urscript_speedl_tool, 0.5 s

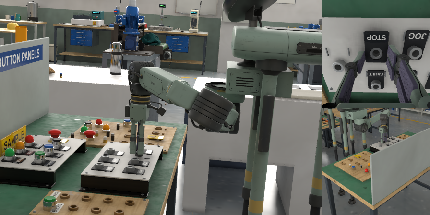R -50 464 1588, 0 100 0, -12 0 -99, 43. Base. Camera 532, 1 20 98, 100 -6 0

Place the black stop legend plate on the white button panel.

speedl(in_tool([0.000, 0.001, 0.021, 0.00, 0.00, 0.00]), a=5)
rq_move(183)
set_base([0.000, 0.000, 0.000])
